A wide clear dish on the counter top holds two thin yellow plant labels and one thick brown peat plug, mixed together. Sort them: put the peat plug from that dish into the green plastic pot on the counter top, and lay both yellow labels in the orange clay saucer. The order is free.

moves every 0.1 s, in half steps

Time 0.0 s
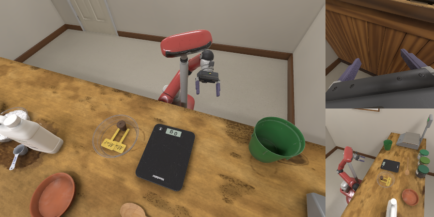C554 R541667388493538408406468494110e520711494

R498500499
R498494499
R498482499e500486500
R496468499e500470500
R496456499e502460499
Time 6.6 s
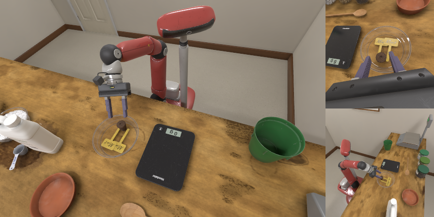C554 R439622330499571429400500502050e476623438

hold
hold
hold
R497498503
hold
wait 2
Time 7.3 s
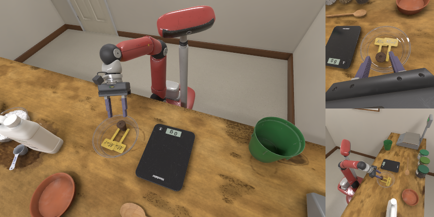C554 R439621330499571429400500502050e476623438

R498514491500500500497
R499528481500500500496
R499532481
R499528489
R499524496
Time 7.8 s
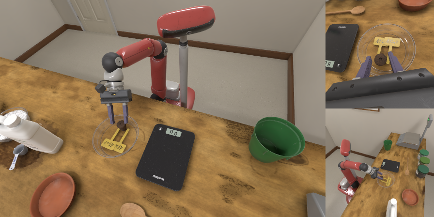C554 R439628327499571429400500502046e476623438

R499520498
R498512499
hold
hold
R499498502500500500497
hold
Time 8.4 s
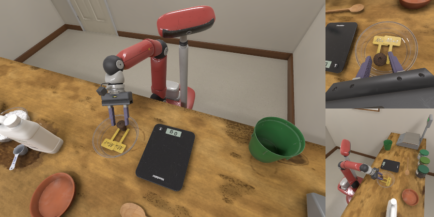C554 R439631326499571429400500502043e477623439

hold
R498500501500500500497
hold
R498500501500500500497
hold
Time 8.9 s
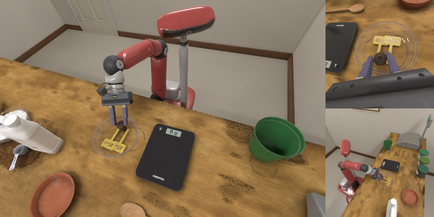C554 R439631326499571429400500502037e477623439

R498498499500500500497
hold
R499500502
hold
hold
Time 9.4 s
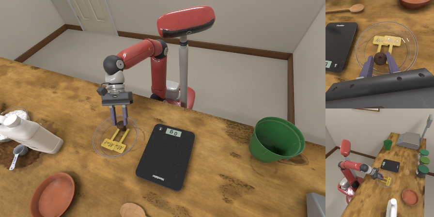C554 R439631326499571429400500502035e477623439

hold
R498486499
R498470499
R498454501
R498446501
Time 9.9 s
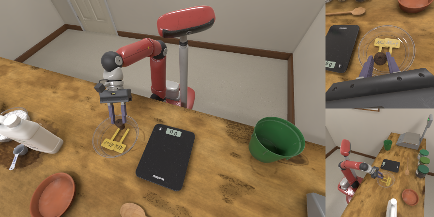C554 R439625326499571429400500502035e476622437

R498454501
R498470501
R499484502
hold
hold
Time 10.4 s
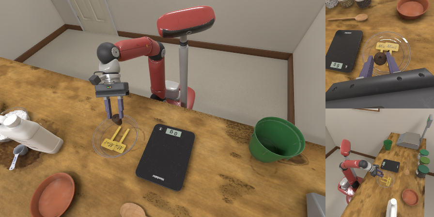C554 R439618326499571429400500502035e473622434

hold
R520494498498498499500
R542488492496494499500
R571480488494490498500
R588476485492486498500
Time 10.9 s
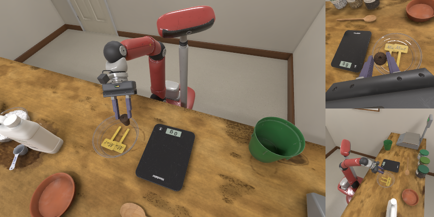C554 R451615324503569427400501496035e474622434

R601472485490484497500e516502503
R605470484490484497500e524502497
R608472483491484495500e530502492
R606472482491484495500e533504487
R608472483490484497500e532506483
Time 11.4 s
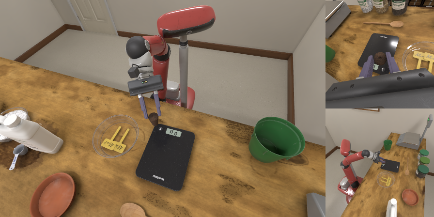C554 R480607319516562423402503481035e481623433

R608472483490482497500e513502485
R606474482491482495500e494498486
R605474484491482495500e485496481
R608476483491480495500e491498474
R610480483491478495500e508500467
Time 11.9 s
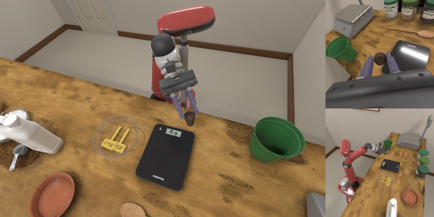C554 R510601313532555423407504464035e481622427

R610482481490476497500e524504463
R610484481490476497500e529508459
R610488483491474495500e541512456
R612490484491472495500e551520451
R614494482490472497500e552522445
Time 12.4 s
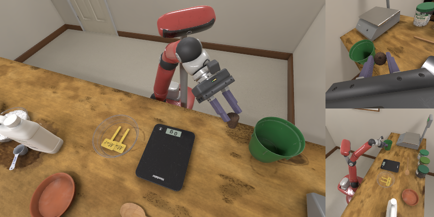C554 R541598308551548428418502443035e490625416

R610498483493472496500
R603498483493472496500
R594498485492472498500
R572500490494478498500
R548498494497486497500
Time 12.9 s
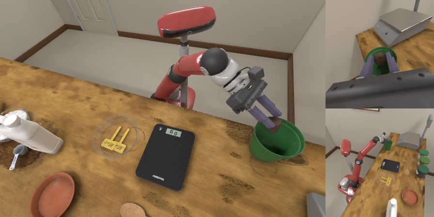C554 R565598303567543439433500426035e500632398

R523496501
hold
hold
hold
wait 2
R505518497503500505500
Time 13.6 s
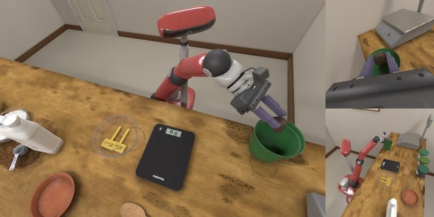C554 R567598303568543440434500425035e501634395

R513540491508498509500
R519560485511498512500
R520570483512500514500
R519560487510500514500
R514546490509500511500
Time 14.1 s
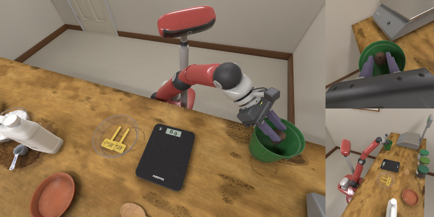C554 R572612300564554445434500425035e506638390

R508534494506500508500
R507528496505500506500
R504514501503500503500
hold
hold
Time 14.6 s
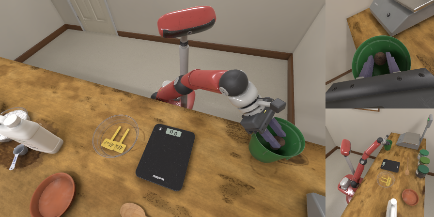C554 R574619298560560448434500425035e507641386

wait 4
R499498504
hold
hold
hold
R497498503500500500510
hold
hold
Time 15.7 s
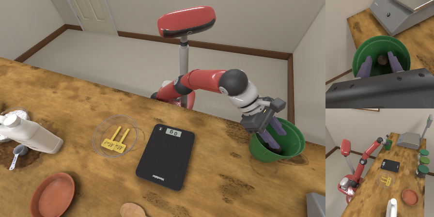C554 R574619298560560448434500425045e507641386

hold
hold
hold
hold
R493480508495500496500
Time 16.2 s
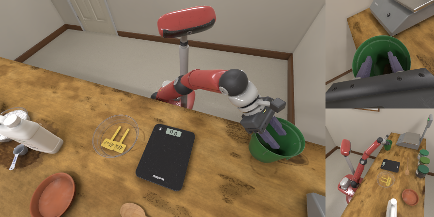C554 R574618298560560448434500425045e507641386

R485458514492500491500e487482523
R474430523488500486500e477472535
R460416528484502483500e473468546
R434436530490510486500e470460572
R408468527496518493500e461456588
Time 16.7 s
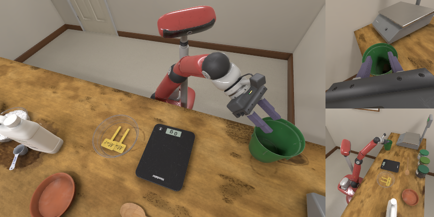C554 R562602304564547439431501428045e501632399

R392490524501522496500
R389500523504522499500
R391504521506522502500
R398506519506522502500e460484555
R433506513504514501500e469490534
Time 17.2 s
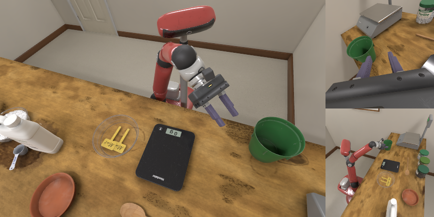C554 R534603309551549429418504443045e487624419

R475502507502506501500e468492509
Re464492495
Re461494490
Re462496488
R496498505500500500495
